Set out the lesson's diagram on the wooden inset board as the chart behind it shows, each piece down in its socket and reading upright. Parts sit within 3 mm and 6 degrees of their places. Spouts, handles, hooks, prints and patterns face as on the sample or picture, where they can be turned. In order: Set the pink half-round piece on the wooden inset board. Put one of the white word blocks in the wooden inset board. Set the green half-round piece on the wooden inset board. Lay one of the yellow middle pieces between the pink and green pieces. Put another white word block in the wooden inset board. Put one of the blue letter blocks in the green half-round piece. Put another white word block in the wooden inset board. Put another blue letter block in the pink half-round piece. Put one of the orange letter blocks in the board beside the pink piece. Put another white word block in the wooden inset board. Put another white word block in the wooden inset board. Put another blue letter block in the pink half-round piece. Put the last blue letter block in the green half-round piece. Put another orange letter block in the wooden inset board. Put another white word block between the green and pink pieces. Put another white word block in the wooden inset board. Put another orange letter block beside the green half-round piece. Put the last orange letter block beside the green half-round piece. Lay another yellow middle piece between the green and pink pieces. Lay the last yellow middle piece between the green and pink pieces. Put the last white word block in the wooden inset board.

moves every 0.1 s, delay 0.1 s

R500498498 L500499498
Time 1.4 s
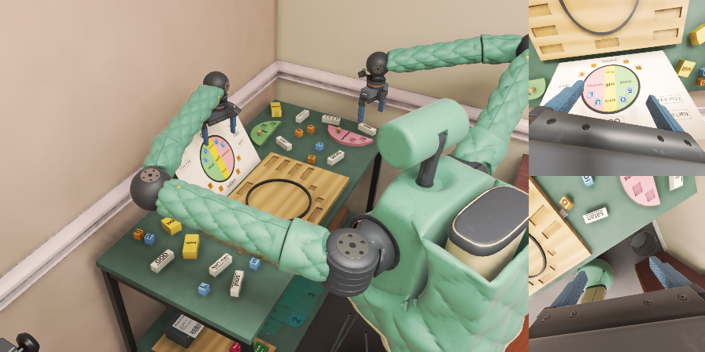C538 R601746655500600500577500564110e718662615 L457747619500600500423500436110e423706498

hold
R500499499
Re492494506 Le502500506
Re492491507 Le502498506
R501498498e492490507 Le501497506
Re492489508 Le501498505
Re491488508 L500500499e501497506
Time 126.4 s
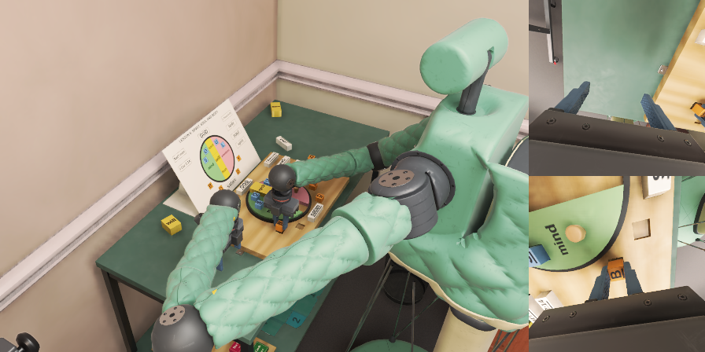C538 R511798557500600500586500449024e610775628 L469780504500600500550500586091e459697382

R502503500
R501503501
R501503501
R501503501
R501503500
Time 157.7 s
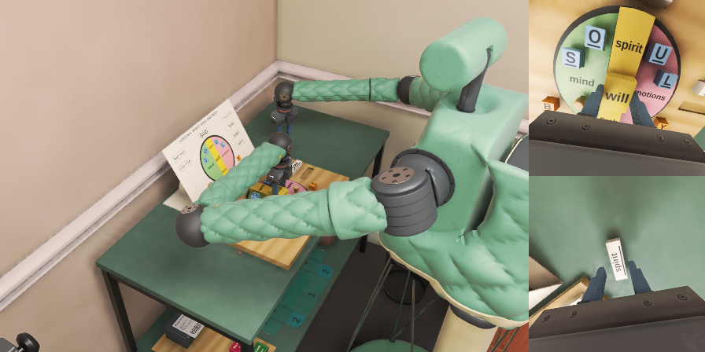C538 R520795694500600500582500557040e644726670 L511792595500600500550500586045e453726484

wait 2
R500502499500501500500 L501500498
R500506499 L501502498
R500512499 L501503498
R500515499e489507496 L500503499
R500515499e489506497 L500505499
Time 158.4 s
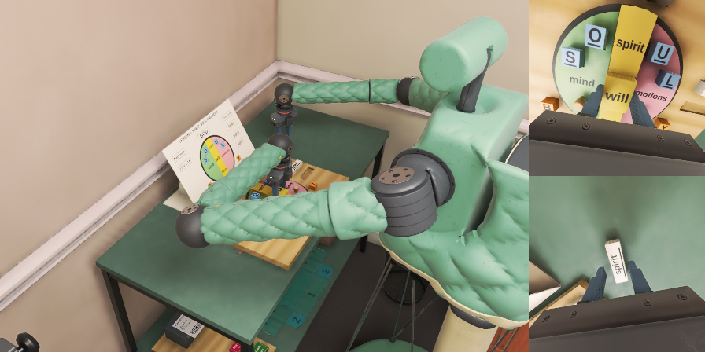C538 R520799694500600500583500556040e644728670 L511793595500600500550500586045e453726483

R500512499 L501506498
R500507499 L501507498
R500503498 L500505499
L500503499
hold
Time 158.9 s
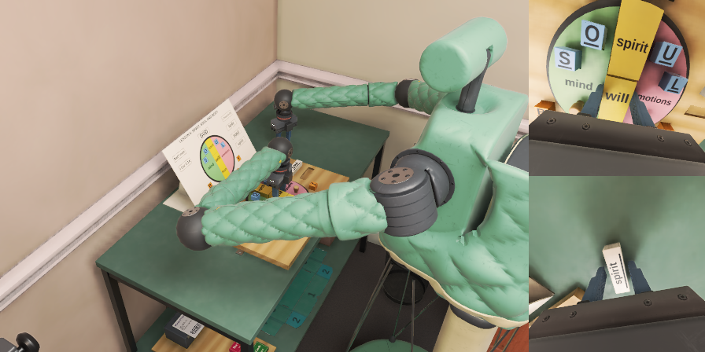C538 R520805694500600500583500556040e643729669 L511797595500600500550500586045e453728483

R500498499
hold
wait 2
R500498499500501500460 L500499499500500500510
L500499499500500500509
R500498499500500500500
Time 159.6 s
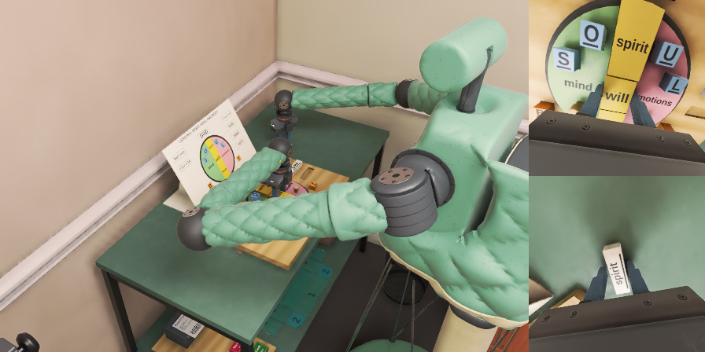C538 R520805694500600500583500556026e643729669 L511798595500600500550500586054e453728483

hold
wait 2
R501490498 L500491499
R501482497500501500500 L500481498
R503472491500505500500 L498469494
R507467482500511500500 L496462486e491481493
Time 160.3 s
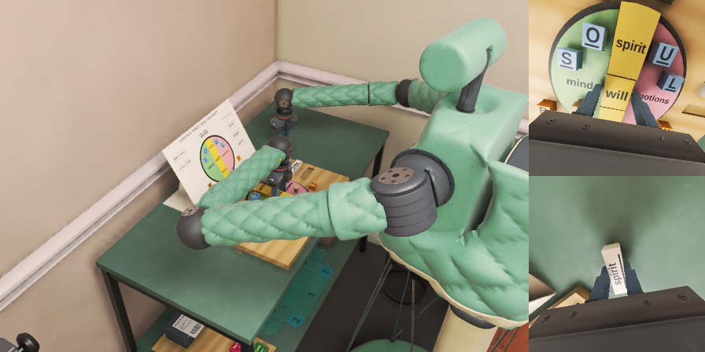C538 R520802694500600500583500555024e644728670 L511794595500600500550500586054e453727483

R512469469500519500500 L489461472
R516475457500526500500 L482465458
R519483446500532500500e515506498 L476475446
R522490440500536499500e515507497 L474484440
R524496436499538499500 L472492437
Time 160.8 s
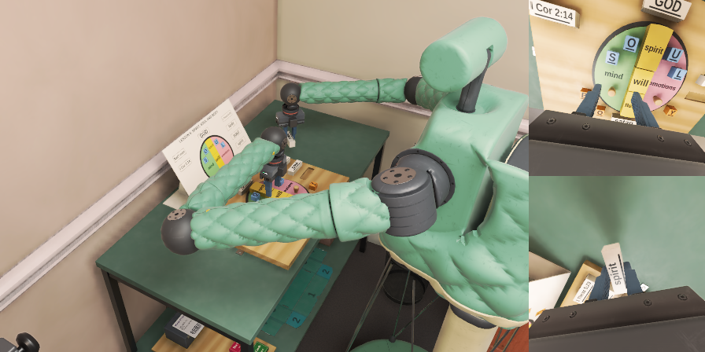C538 R526789677500600501598500521024e653727670 L504777579500600500550500586054e446717466

R524498439499536500500 L472497439
R522501443499533500500 L472499438e501487431
R519502449500528500500 L472498437e505484431
R516506458500520500500 L472499438e509484432
R512510467499512500500 L473500438e513483433
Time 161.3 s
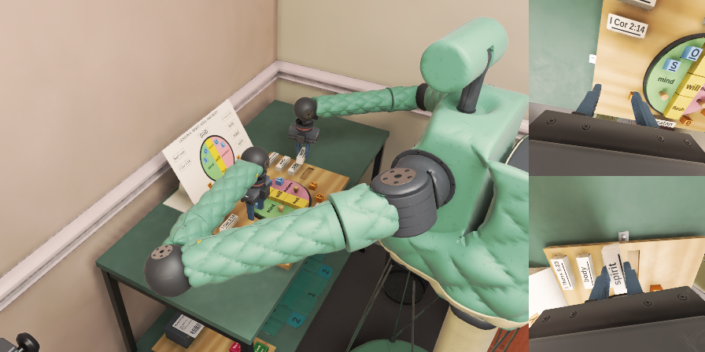C538 R537788646500600501591500459024e662733667 L488775546500600500550500586054e445709427

R508515480499506500500 L472500437
R503517492 L473499439
R501515499 L478501448
R501511500 L481503456
R501505500 L486505468
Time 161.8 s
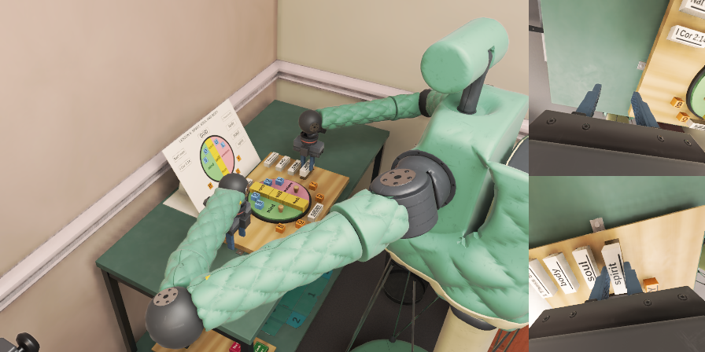C538 R541796636500600500586500449024e664738665 L474775514500600500551500586054e455699391

L491506479
L496507489
L498506495
L500503498
hold
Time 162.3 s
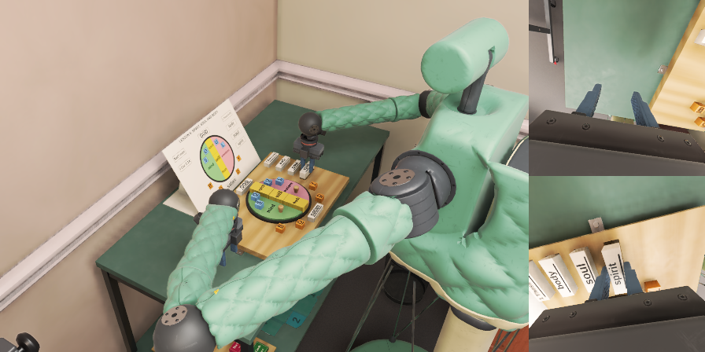C538 R541798636500600500586500449024e664739664 L468779504500600500550500586054e460697381

hold
hold
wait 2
R502499501 L502498502
L503498502
R502499501
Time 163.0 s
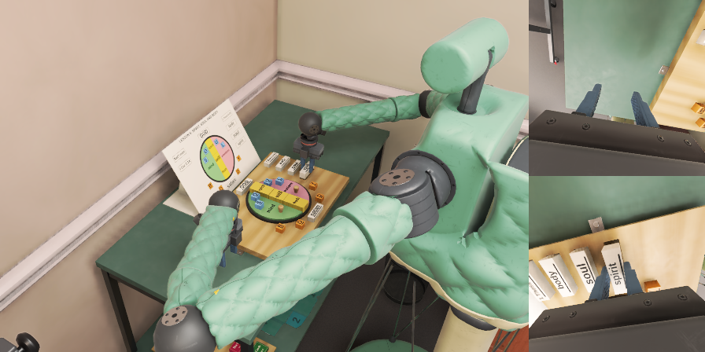C538 R541798637500600500586500449024e664738664 L468780504500600500550500586054e460697381

hold
hold
hold
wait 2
R501501501
R502503501
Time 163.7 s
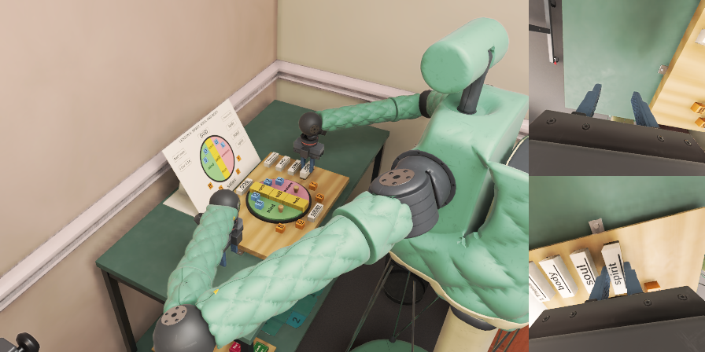C538 R541798637500600500586500449024e665738664 L469779504500600500550500586054e460697381

R502504501
R501504501
R501504500
R501503500
R501503500
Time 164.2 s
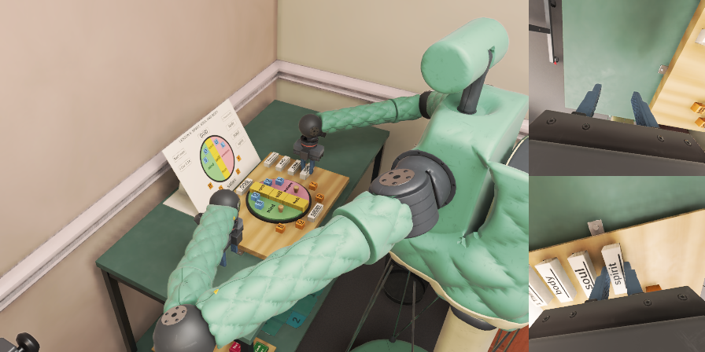C538 R541801637500600500586500449024e665739664 L469779504500600500550500586054e460697381

R501502499
hold
hold
R502500499
hold
R502500500500500500510
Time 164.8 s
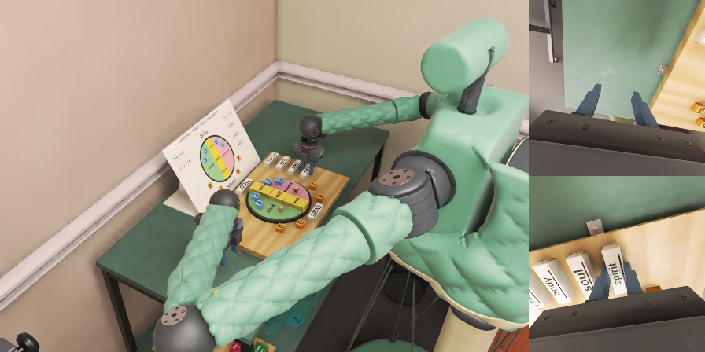C538 R541801637500600500586500449024e665740664 L469780504500600500550500586054e460697381

R501500500500500500508
hold
hold
R501498500
R501492500
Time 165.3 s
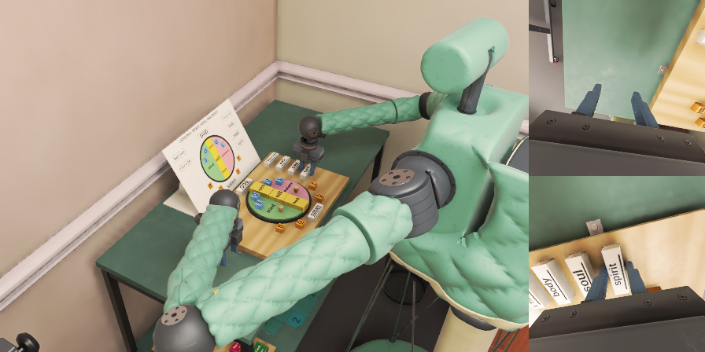C538 R541802637500600500586500449032e665740664 L469780504500600500550500586054e460697381

R502485500
R502474500e495491505
R502463501500500500527e495486507
R505453505e498483508
R511447509e504479509 L501499500
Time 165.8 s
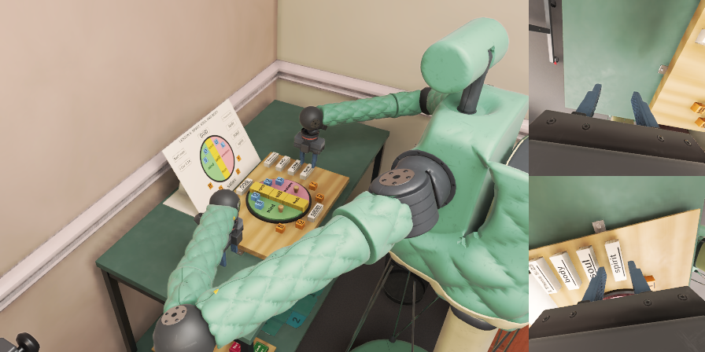C538 R541789637500600500586500450050e665736666 L469779504500600500550500586054e460697381

R518452515
R524464521
R531478528
R536490532
R535499530
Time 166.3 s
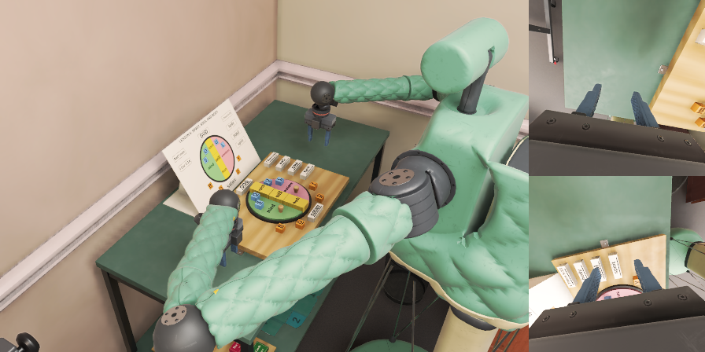C538 R553770648500600500586500449059e676723669 L469780504500600500550500586054e460697381

R528503524
R521505518
R513507512
R508507507
R504506502
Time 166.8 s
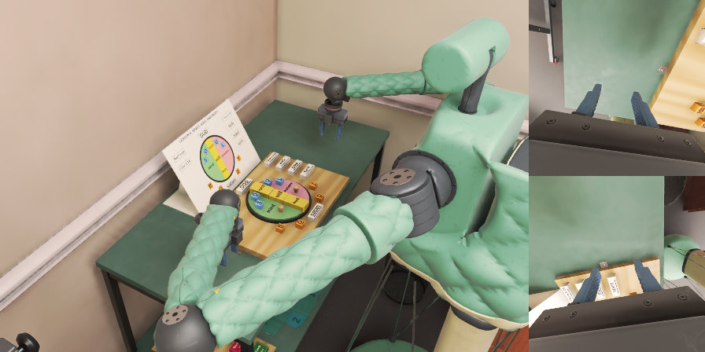C538 R565773659500600500586500449059e691716668 L469779504500600500550500586054e460697381

hold
hold
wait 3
R500499499
hold
hold
